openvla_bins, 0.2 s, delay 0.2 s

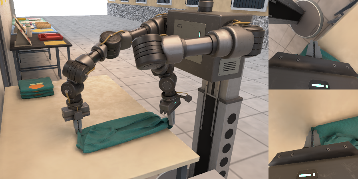R -251 185 1078, 3 93 38, 88 -21 44, 4. L 176 152 1120, 15 89 43, -59 43 -69, 3. Base. Camera 583, 1 -93 -36

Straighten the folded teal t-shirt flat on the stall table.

128 128 128 128 128 128 0 127 125 133 123 106 116 1 128 128 128
